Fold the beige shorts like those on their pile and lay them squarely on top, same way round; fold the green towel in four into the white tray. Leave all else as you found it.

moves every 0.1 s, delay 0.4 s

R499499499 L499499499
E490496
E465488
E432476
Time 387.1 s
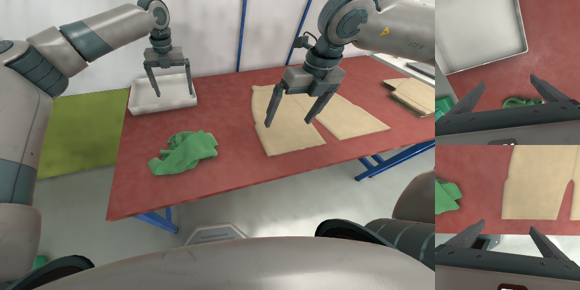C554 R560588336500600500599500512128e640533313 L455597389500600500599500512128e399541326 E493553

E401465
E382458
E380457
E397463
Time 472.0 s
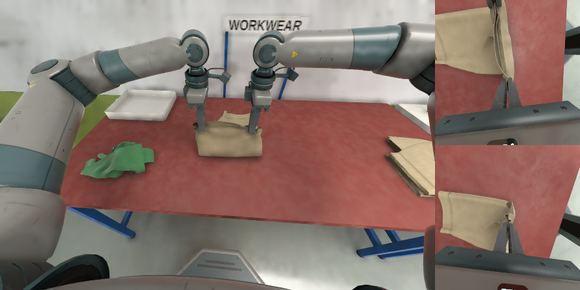C547 R534594358500600499493499400006e609522320 L487594361500600499494499400006e408543339 E505547

R502509527499500500500 L502509527499500500500
R502514526499500500500 L502514526499500500500
R502520524499500500500 L501519525499500500500
R502523523499500500500 L501522524499500500500
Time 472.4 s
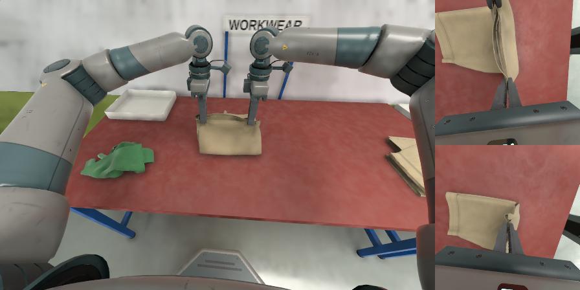C547 R535595369500600494493494400006e604525324 L488595372499600494494494400006e414543341 E505547

R502525522499500500500 L501524522499500500500
R502524522499500500500 L501524521499500500500
R502523521499500500500 L501523521499500500500e518510504
R502521520499500500500 L501522521
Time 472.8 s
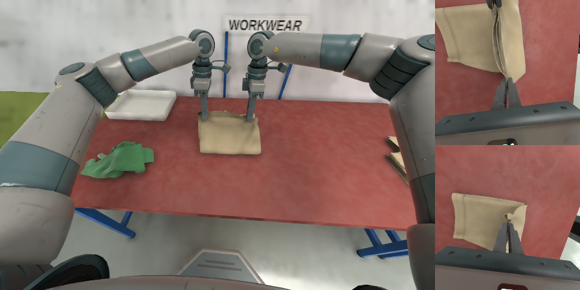C547 R536600378500600492493492401006e599531327 L488600382499600492494492401006e419547343 E505547

R502520519499500500500 L502519520499500500500
R502518518 L501518518
R502518517500500500500 L501518518
R502517517500500500500 L501518517500500501500
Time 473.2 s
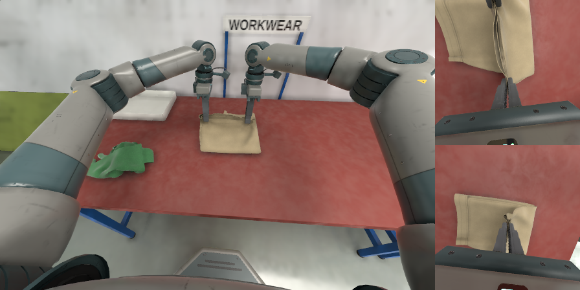C547 R536609386500599489493489401006e593537330 L489609390499599489493489401006e424551344 E505547

R501517516 L501517516
R502517515500500500500 L501516515500500500500
R501516514500500500500 L500515514
R501515513 L500514513500500500500
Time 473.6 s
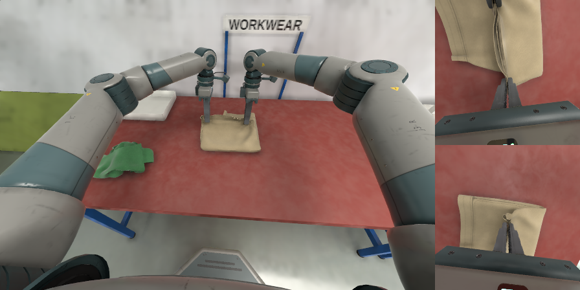C547 R537616393499599488493488401006e587542332 L489616397499599488493488401006e430554345 E505547

R501513512500500499500 L500514512
R502512510 L501513510
R501512509500500500500 L501511509500500500500
R501510507500500500500 L500509507
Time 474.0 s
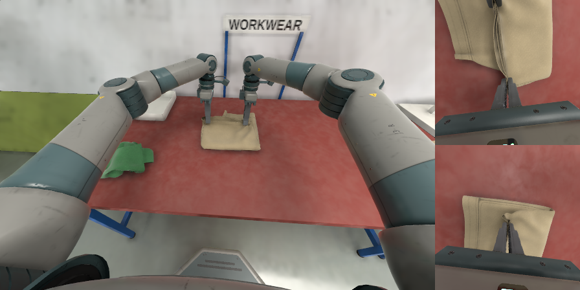C547 R537622399499599487493487401006e580548334 L490622402499599487493487401006e436557345 E505547

R500506504 L500506505
hold
R500502500
hold
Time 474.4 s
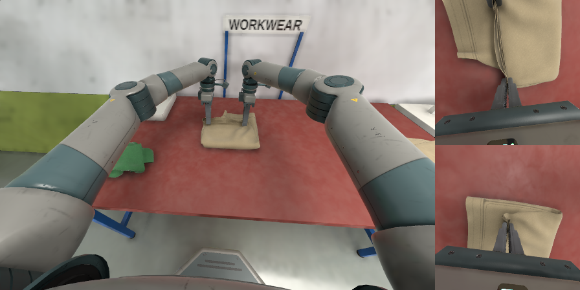C547 R538627403499599486493486401007e574551335 L490626406499599486493486401006e442559345 E505547

hold
R500499498
hold
hold
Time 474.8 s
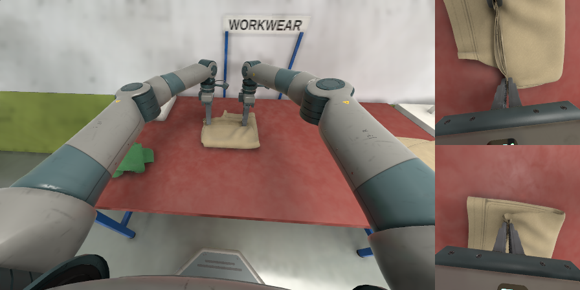C547 R538628404499599486493486401007e572552336 L490628408499599486493486401006e443559346 E505547

hold
R500500499500500500521 L499500498500500500522
hold
hold
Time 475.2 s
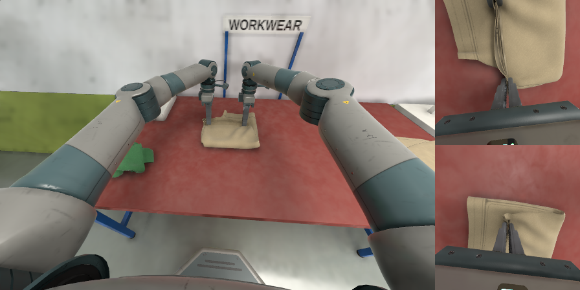C547 R538627404499599486493486401007e573552336 L490628408499599486493486401006e444559346 E505547

hold
hold
hold
hold
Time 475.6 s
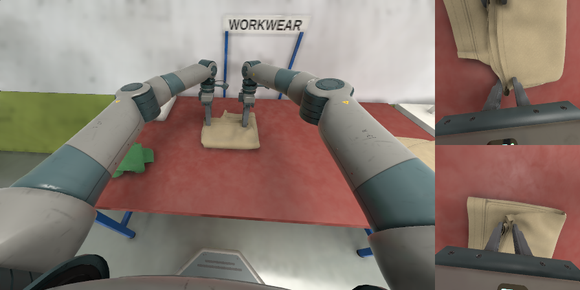C547 R538628404499599485493485401028e572552335 L490628407499599486494486401028e443559345 E505547

hold
hold
hold
hold
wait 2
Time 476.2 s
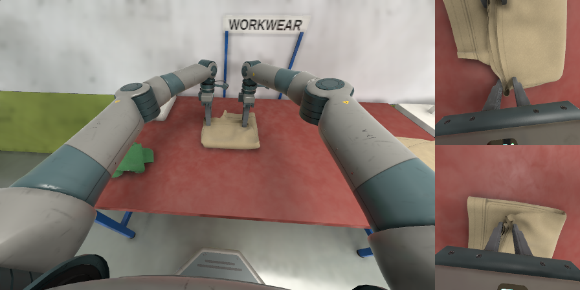C547 R538628404499599486493486401028e572552335 L490628407499599486493486401028e443559345 E505547

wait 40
R500499500501500500500 L500497500
R500498502 L500496502501500500500
R500496503502500500500 L501494503502500500500
R500493504503500500500 L501493504503500500500
R501491506504500500500 L500492506504500500500
R501490508505500500500 L500490508505500500500
R501489510507500499500 L501489510507500500500
R501488513508500499500 L501487512508500499500
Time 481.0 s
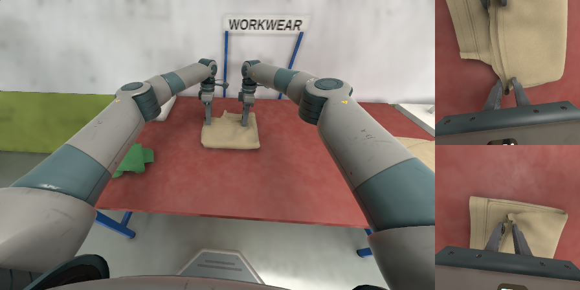C547 R537627406499599488493488401028e572551335 L490627409499599488493488401028e444558345 E505547

R501486513508500499500 L501486513508500499500
R501484511508500500500 L501484512508500499500
R501481506508500500500 L501482506508500500500
R501478500507500500540 L500478500507500500540
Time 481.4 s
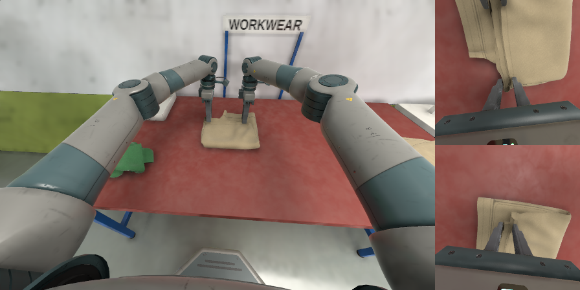C547 R538624410500600495493495400028e573549335 L490623413499600495493495400028e442556345 E505547

R500475493507500500540 L499475493507500499540
R499475488506500500527 L499474488506500499537
R500477482505500500500 L498478482505500499500e476489498
R501483476504500500500 L499483476504500500500
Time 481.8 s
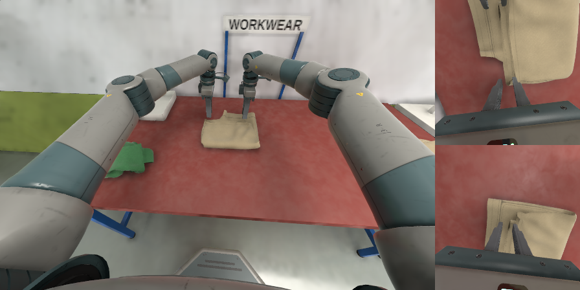C547 R538618413500600504493504400042e578544334 L490618416499600504493504400033e438553345 E505547

R503487467504500500500 L499487467504500500500
R505490458504500500500 L500490459503500500500
R507491452503500500500 L499492453503500499500
R507493450503500500500 L499493451503500499500
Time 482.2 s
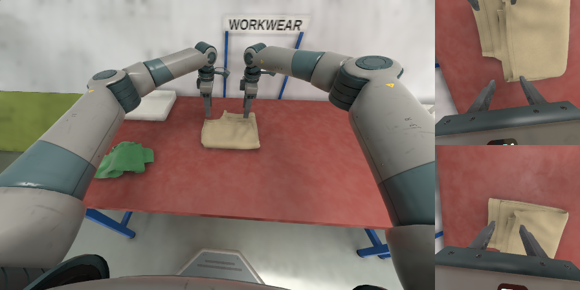C547 R538610408501599511493511401069e588537331 L490610411500599512493512401070e428549344 E505547

R507496452502500500500 L498496453
R506499456502500500500e527491485 L498499456502500500500e481500495
R505501460502500500500 L499501460502500500500e483501495
R505502462502500500500 L499502462502500500500e487501496
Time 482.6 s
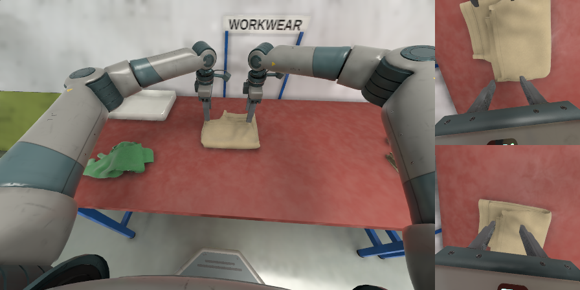C547 R540607393501599517493517402069e603532326 L490607396501599517494517402070e416548342 E505547

R504503464502500500500 L499503464502500500500e490503497
R504504466 L499505466e491502497
R503505469501500500500 L499505469501500500500e491503497
R503505471501500500500 L499506472501500500500
